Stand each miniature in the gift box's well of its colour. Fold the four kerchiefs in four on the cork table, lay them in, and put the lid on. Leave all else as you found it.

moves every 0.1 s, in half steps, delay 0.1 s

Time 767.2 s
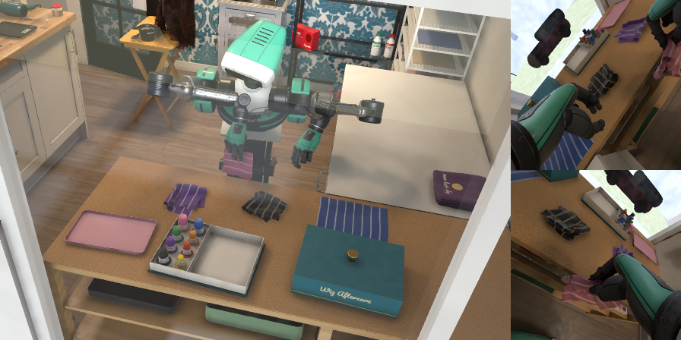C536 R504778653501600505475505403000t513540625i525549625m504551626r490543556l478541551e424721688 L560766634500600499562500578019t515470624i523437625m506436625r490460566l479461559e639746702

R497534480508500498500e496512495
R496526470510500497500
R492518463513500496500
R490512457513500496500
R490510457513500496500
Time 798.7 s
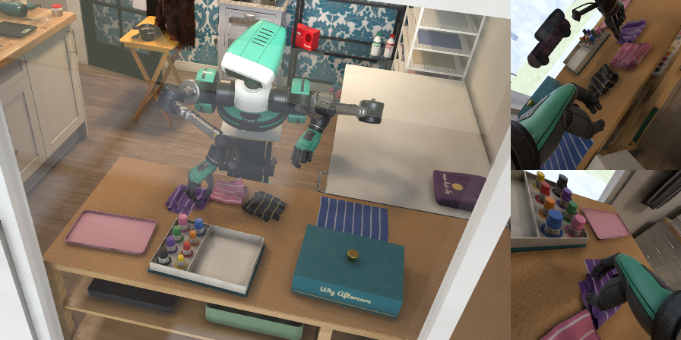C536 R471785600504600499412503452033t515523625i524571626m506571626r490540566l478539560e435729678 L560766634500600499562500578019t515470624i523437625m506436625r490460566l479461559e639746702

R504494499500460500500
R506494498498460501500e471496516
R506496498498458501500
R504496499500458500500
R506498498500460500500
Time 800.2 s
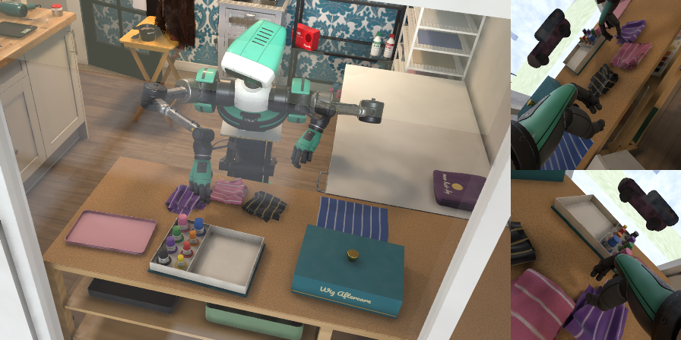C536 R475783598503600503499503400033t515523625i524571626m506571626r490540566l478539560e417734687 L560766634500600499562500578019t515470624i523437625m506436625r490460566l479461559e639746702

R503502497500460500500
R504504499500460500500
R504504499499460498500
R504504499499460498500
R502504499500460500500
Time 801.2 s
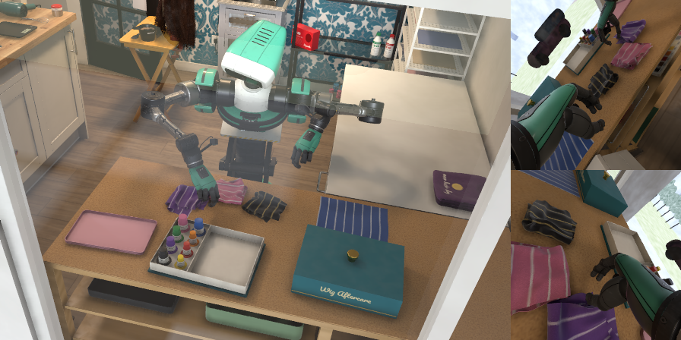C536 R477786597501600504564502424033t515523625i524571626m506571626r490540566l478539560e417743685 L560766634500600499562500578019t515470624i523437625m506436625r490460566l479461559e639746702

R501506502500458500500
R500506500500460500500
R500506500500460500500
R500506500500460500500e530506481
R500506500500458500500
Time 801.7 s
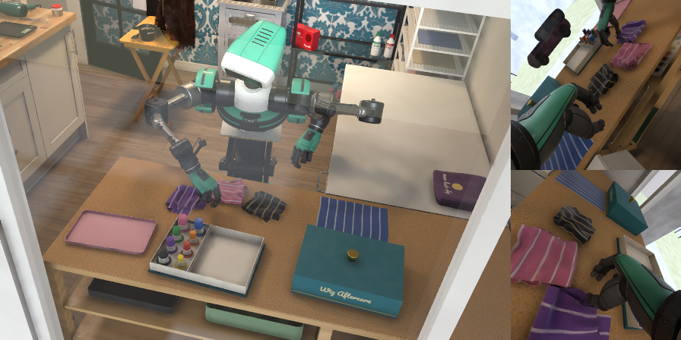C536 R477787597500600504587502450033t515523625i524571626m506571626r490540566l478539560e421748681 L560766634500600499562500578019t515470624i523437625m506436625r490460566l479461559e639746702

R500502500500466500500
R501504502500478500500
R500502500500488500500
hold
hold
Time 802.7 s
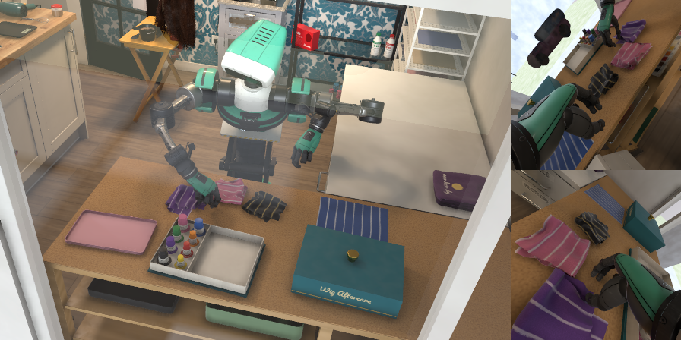C536 R475790598500600504597501474033t515523625i524571626m506571626r490540566l478539560e426749678 L560766634500600499562500578019t515470624i523437625m506436625r490460566l479461559e639746702

R475502507
R475502507
R479502506
R481504505
R488504503
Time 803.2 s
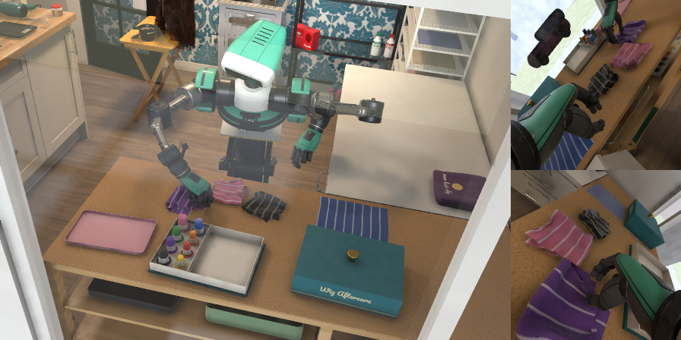C536 R469790599500600504597501474033t515523625i524571626m506571626r490540566l478539560e423750680 L560766634500600499562500578019t515470624i523437625m506436625r490460566l479461559e639746702

R494506502
R498504501
hold
hold
R502500499499500502500
R504502501498500507500
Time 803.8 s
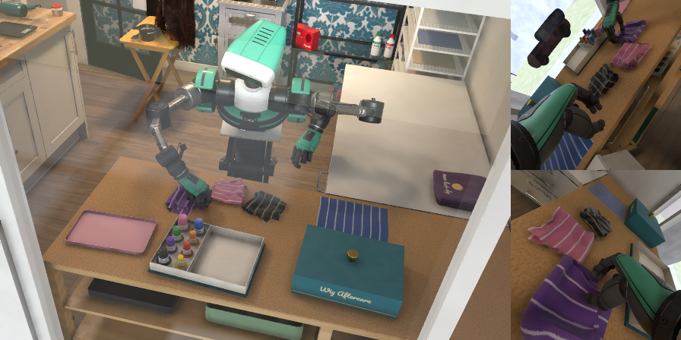C536 R468792599500600504597501474033t515523625i524571626m506571626r490540566l478539560e422751681 L560766634500600499562500578019t515470624i523437625m506436625r490460566l479461559e639746702

R506502500499500511500
R504502501501500510500
hold
hold
hold
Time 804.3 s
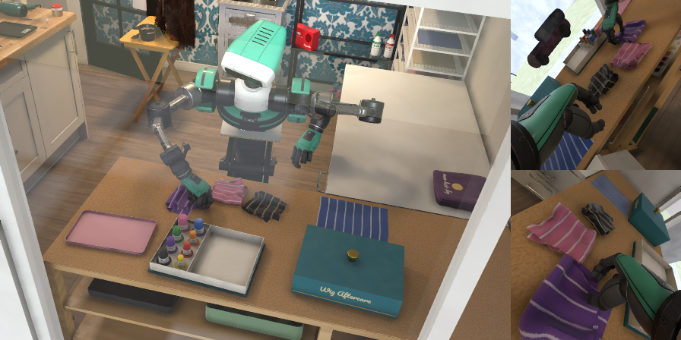C536 R468792599493600503596507474033t515523625i524571626m506571626r490540566l478539560e423750680 L560766634500600499562500578019t515470624i523437625m506436625r490460566l479461559e639746702

Rt500506500i500494500m500494500
R496500501
R494500502501500502500t500506500i499493500m500494500
R492500502t500506500i499493500m500494500
R495500504501500502500i500493500m500494500
R493500504501500502500t500506499i500493499m500494499
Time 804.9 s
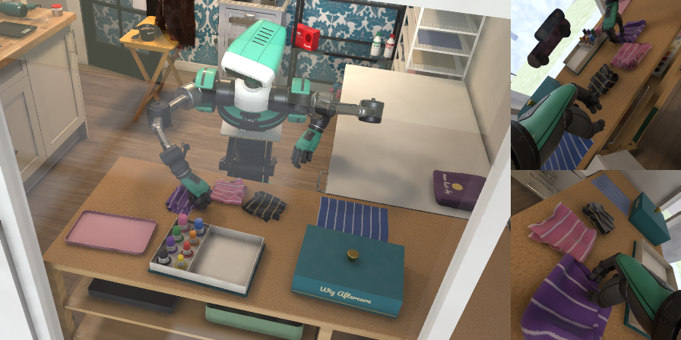C536 R467792599493600504596508474018t515530625i524564626m506563626r490540566l478539560e423750680 L560766634500600499562500578019t515470624i523437625m506436625r490460566l479461559e639746702

R492500502t500506499i500492499m500494499
R492500500501500502500t500505500i500493500m500495500
R494500502i500495500m500495500e498492501
R494498502t500504500i500494499m500495500
R494498502t500505500i500493499m500495500
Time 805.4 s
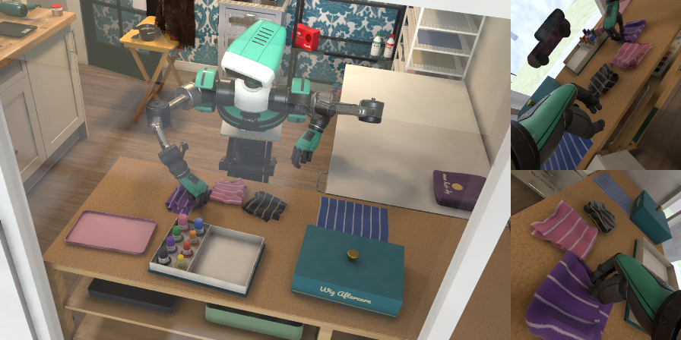C536 R466792600491600504596509474002t515537625i524554626m506555625r490540566l478539560e422749681 L560766634500600499562500578019t515470624i523437625m506436625r490460566l479461559e639746702

R492498502499500498500t500506500m500495500
Rt500507500i499495499m500494500
R496498501499500498500t500506499i499498500m499497499
R498498501499500498500t501511496i498495498m499493496r500500499l501500499
Rt501519494i497492497m499490495r500500497l501500497
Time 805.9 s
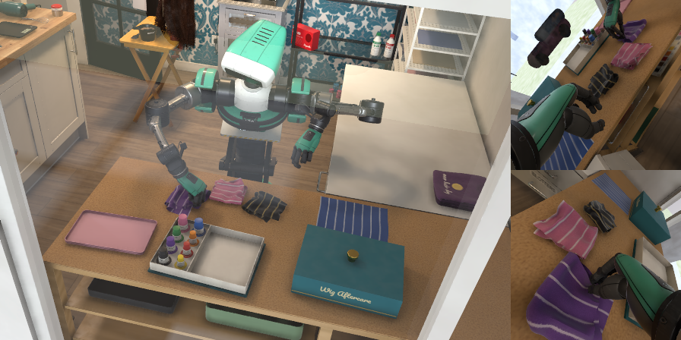C536 R465792600492600504596508474000t515538626i525550626m507551628r490540566l478539560e421749681 L560766634500600499562500578019t515470624i523437625m506436625r490460566l479461559e639746702

Rt502521493i497490496m499489495
Rr500500497l501500497
Rr500500497l501500497
Rr500500497
Rr500500497l500500498
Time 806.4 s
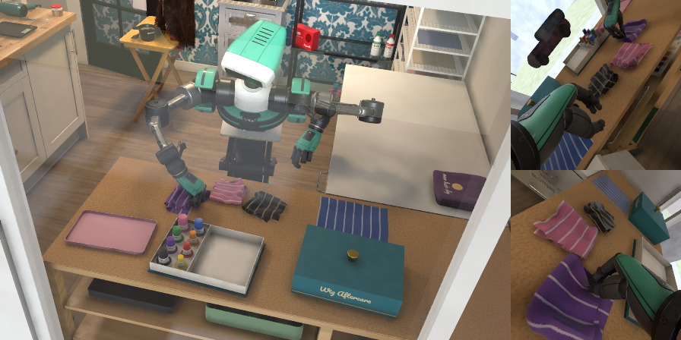C536 R464792600493600504596508474000t515539626i526549625m507551627r490540562l479539556e421749681 L560766634500600499562500578019t515470624i523437625m506436625r490460566l479461559e639746702

R501498502t502526491i495490496m498487493r500500497l500500498
R501496502t502527490i494489495m497486492l500501498
R500490500t502527490m497486492r500501498l500501498
R500484500t502528489i495488495
R500478500r500501499l500501499
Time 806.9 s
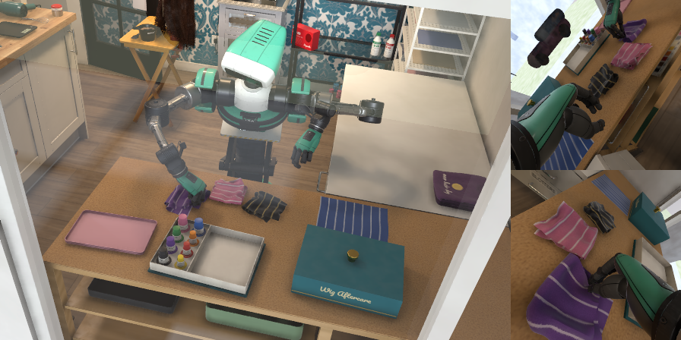C536 R464791600493600504596508474000t516540626i524550626m509551627r490540558l479540552e421749681 L560766634500600499562500578019t515470624i523437625m506436625r490460566l479461559e639746702

R496474501r499501499
R494472502l500501499
R494472502r499501499l500501499
R494474502r500501499
R494478502r500502499
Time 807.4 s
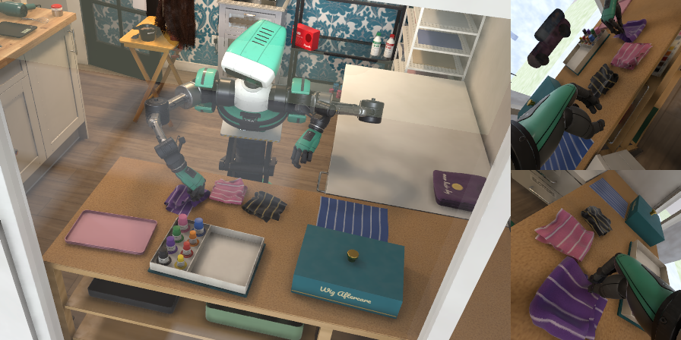C536 R464785600493600503596508474000t516540626i526549625m508551627r490541557l478541551e421747681 L560766634500600499562500578019t515470624i523437625m506436625r490460566l479461559e639746702

R494486502
hold
hold
hold
R492492502499502498500
R483486505499502496500
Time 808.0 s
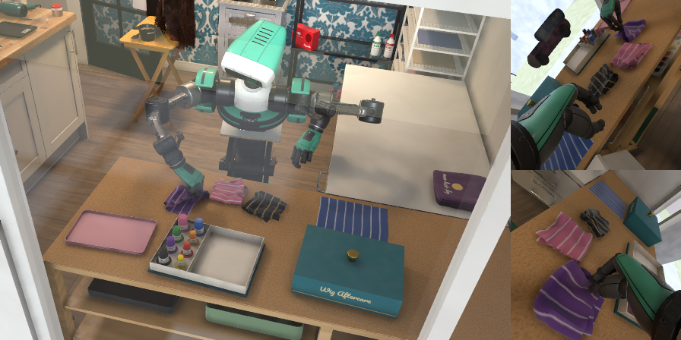C536 R463782601493600504596508474000t516540626i526549625m508551627r490543556l478542551e421745681 L560766634500600499562500578019t515470624i523437625m506436625r490460566l479461559e639746702

R473476507498502492500
R468474511497502490500
R462472513497504490500
R460474511497504490500e473494524
R457476510497504490500
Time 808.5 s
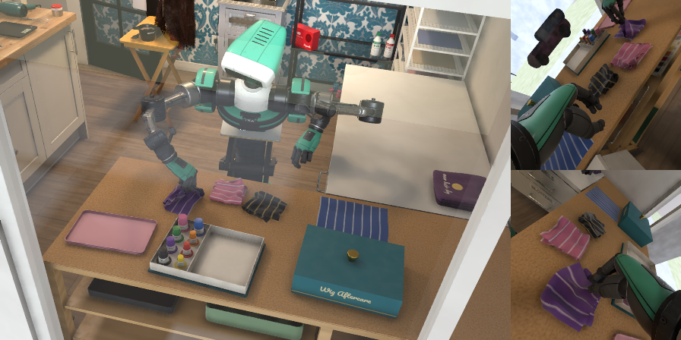C536 R456777602499600502596501472000t516540626i526549625m508551627r490543556l478542551e416745685 L560766634500600499562500578019t515470624i523437625m506436625r490460566l479461559e639746702

R457478510497502490500
R455484510497502490500
R453488511497502490500
R451490511497504490500
R453492511498504492500
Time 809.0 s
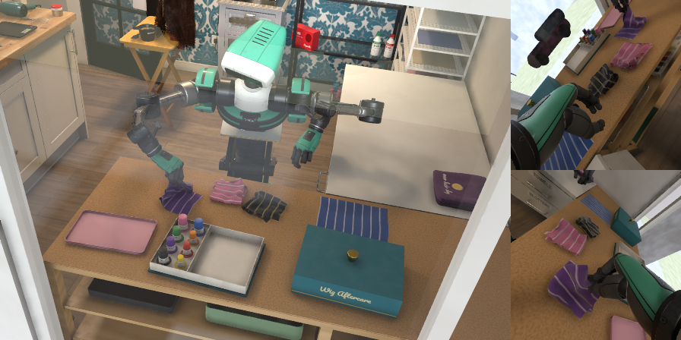C536 R446773605507600499595493470000t516540626i526549625m508551627r490543556l478542551e411745690 L560766634500600499562500578019t515470624i523437625m506436625r490460566l479461559e639746702

R453498511498504492500
R453504511498502492500
R453510511498502492500
R457512510498502492500e486508516
R473510507498502494500e489502511
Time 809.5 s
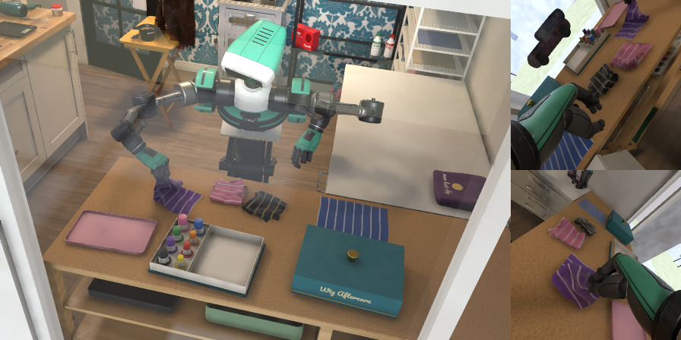C536 R434773607515599496593485467000t516540626i526549625m508551627r490543556l478542551e406748694 L560766634500600499562500578019t515470624i523437625m506436625r490460566l479461559e639746702

hold
R500498500
hold
hold
hold
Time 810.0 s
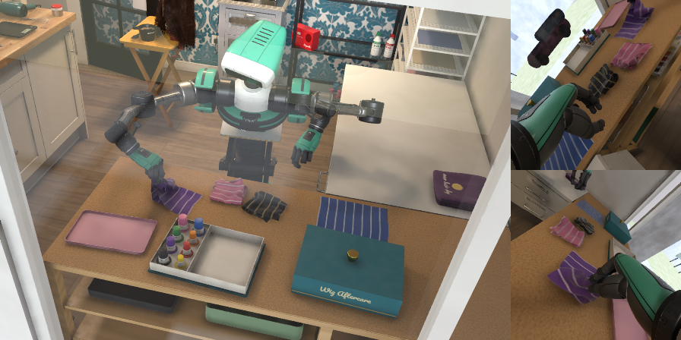C536 R431774608517598496593482467000t516540626i526549625m508551627r490543556l478542551e405748696 L560766634500600499562500578019t515470624i523437625m506436625r490460566l479461559e639746702

R485508504499502496500
R467518509498502492500
R455524510497502490500
R457524510495502491500
R461524509496502493500
R459526509496502493500
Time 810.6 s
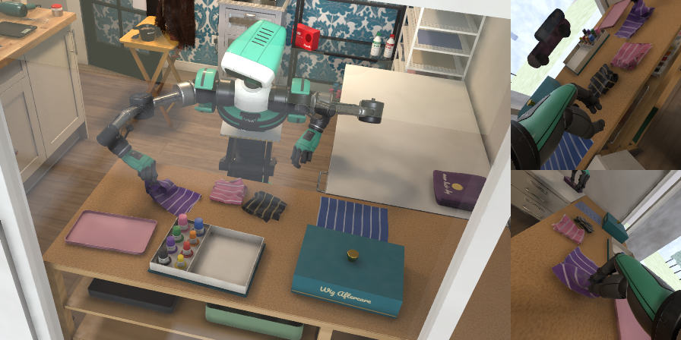C536 R424778609523597493591476466000t516540626i526549625m508551627r490543556l478542551e403751698 L560766634500600499562500578019t515470624i523437625m506436625r490460566l479461559e639746702

R461528509498502492500
R463528508497500490500
R467526509497500490500
R471524508498500492500
R477518506498500494500
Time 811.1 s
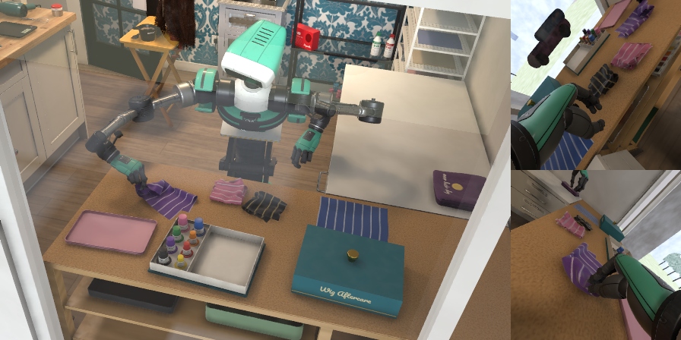C536 R414785611530595490589469466000t516540626i526549625m508551627r490543556l478542551e402755699 L560766634500600499562500578019t515470624i523437625m506436625r490460566l479461559e639746702

R485512504
R492506502
hold
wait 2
Rt501523492i496492497m497490494r500500501l500500501
R500498500t500504498i500508502m499505498r500499502l500500503
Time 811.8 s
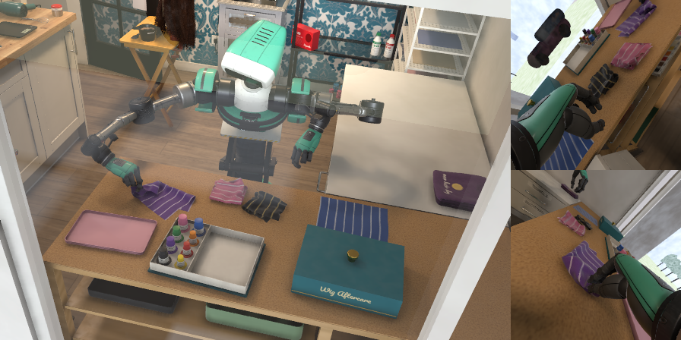C536 R411788612532594490588466466000t516540626i526549625m508551627r490543556l478542551e403756699 L560766634500600499562500578019t515470624i523437625m506436625r490460566l479461559e639746702

Rt500482499i500522501m500522499r500499505l501498506
Rt500474499i500527501m501527500r500498505l501498507
Rt500473499i499522499m500520500
Rt500487499i498513498m500511499r500500502l500499503
Rt500496499m500504499r500500502
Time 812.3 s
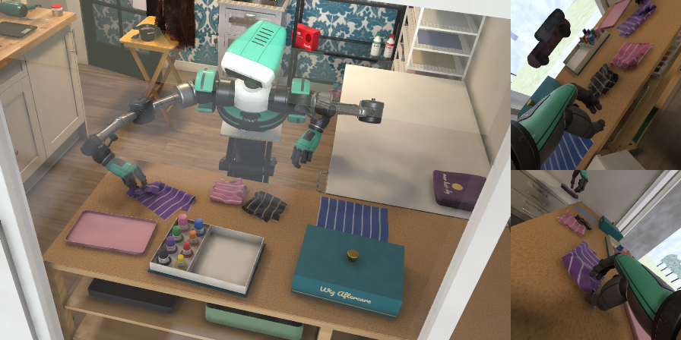C536 R411787612532594490588466466042t515518625i525574627m507575626r490541562l479540558e403756698 L560766634500600499562500578019t515470624i523437625m506436625r490460566l479461559e639746702

Rr500500502
Rr500500502
Rr500500502
R500496500
R500494500r500499501
R500488500
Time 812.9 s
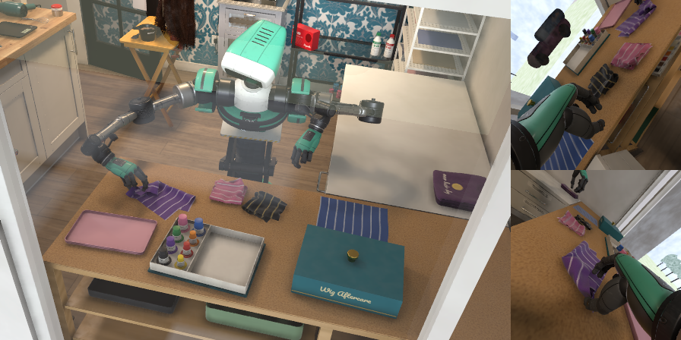C536 R411787612532594490588466466050t515514624i523580625m507579625r490541565l478539559e403756698 L560766634500600499562500578019t515470624i523437625m506436625r490460566l479461559e639746702

R499484502
R498480501
R499478498501502504500
R504472493503504510500
R507462490504504515500e503468495
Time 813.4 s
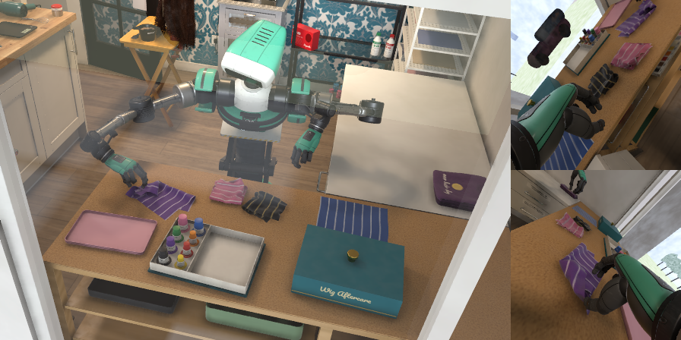C536 R411783612531595490588468465050t515514624i523580625m507579625r490540566l478539559e403755698 L560766634500600499562500578019t515470624i523437625m506436625r490460566l479461559e639746702

R515462486507504517500
R523466479507506517500
R530480473506506515500
R531490471506508513500
R535500470505508511500
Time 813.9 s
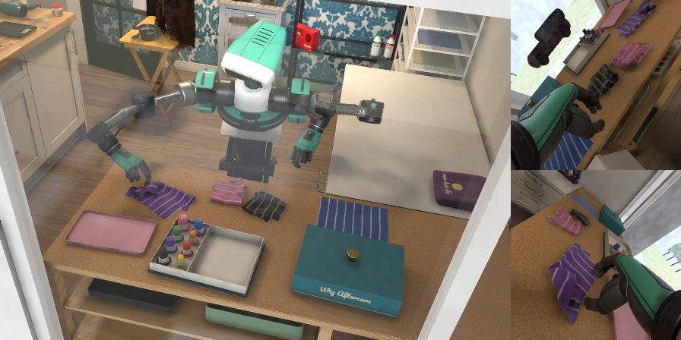C536 R415776607517598494590482460050t515514624i523580625m507579625r490540566l478539559e406748695 L560766634500600499562500578019t515470624i523437625m506436625r490460566l479461559e639746702

R535502470505508511500
R535504470505506509500
R536504471505506509500
R536506471505506509500
R535504470505506509500
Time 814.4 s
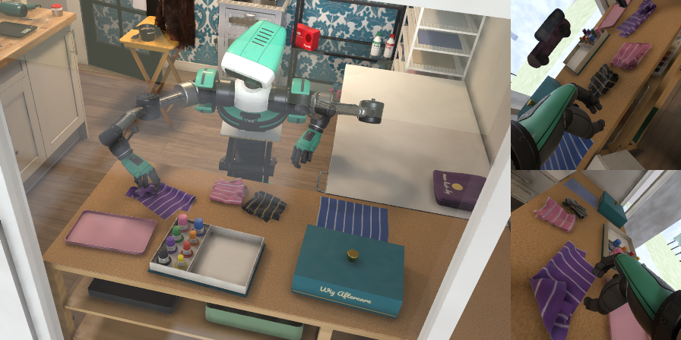C536 R424777600508600498588492454050t515514624i523580625m507579625r490540566l478539559e411746689 L560766634500600499562500578019t515470624i523437625m506436625r490460566l479461559e639746702

R535504470505506509500
R535504470505508509500
R534504472503506510500
R530502473503506510500
R523502479502504508500
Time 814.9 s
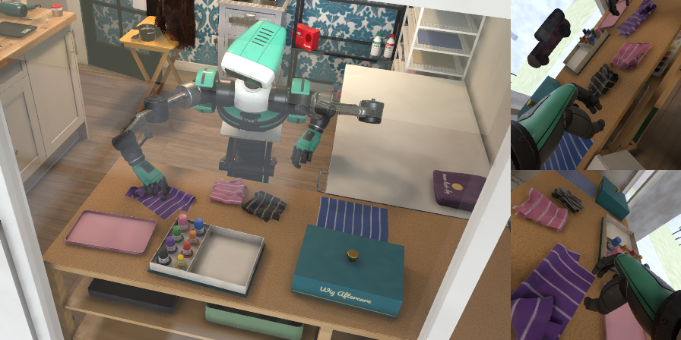C536 R432778592501600502586501449050t515514624i523580625m507579625r490540566l478539559e420744682 L560766634500600499562500578019t515470624i523437625m506436625r490460566l479461559e639746702

R519502484502504506500
R510502491
hold
R500498500500500500500
hold
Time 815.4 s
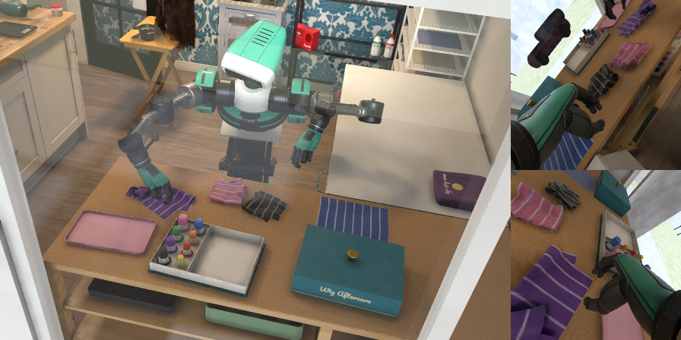C536 R435779589497600503585504447050t515514624i523580625m507579625r490540566l478539559e426743679 L560766634500600499562500578019t515470624i523437625m506436625r490460566l479461559e639746702

hold
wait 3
R502500499 B500499500
R504500501 B500498500
R508500500 B501497500
R509498502 B501496499
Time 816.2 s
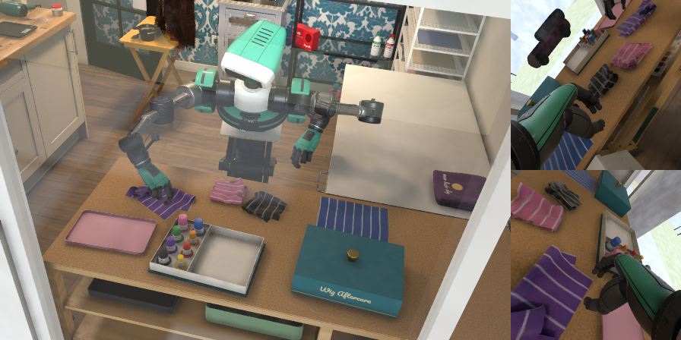C536 R435779589497600503585504447050t515514624i523580625m507579625r490540566l478539559e426743679 L560766634500600499562500578019t515470624i523437625m506436625r490460566l479461559e639746702

R513498501 B501495499
R515500500 B501494499
R516500500 B502494499
R518500499 B502492498
R521500500e496494501 B502491498
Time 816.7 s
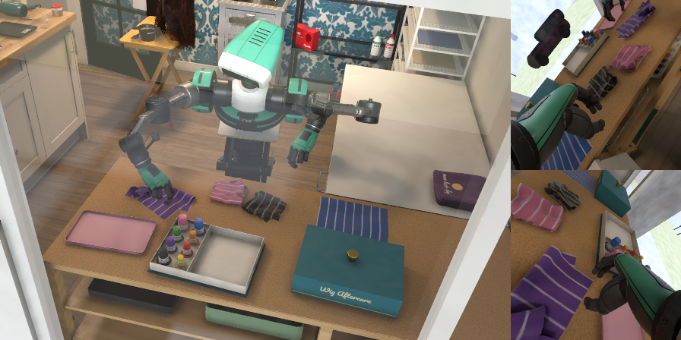C536 R436779589497600503585504447050t515514624i523580625m507579625r490540566l478539559e422744679 L557766633500600499562500578019t515470624i523437625m506436625r490460566l479461559e636746701

R523498502500498500500 B502490498
R525498501 B502490498
R531500500 B502489498
R533500499 B502488498
R531498500 B503487498
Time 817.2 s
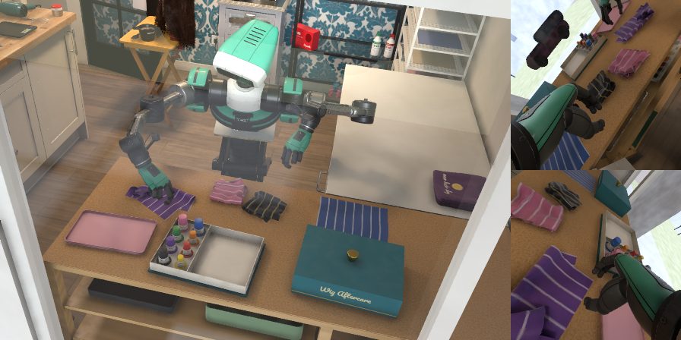C536 R436779589497600504585504447050t515514624i523580625m507579625r490540566l478539559e417743680 L551766633500600500563500578019t515470624i523437625m506436625r490460566l479461559e631746700

R532498502500498500500 B503486497
R535498501 B503486497
R537500500 B503485497
R539500499 B504485498
R541500499 B504484497
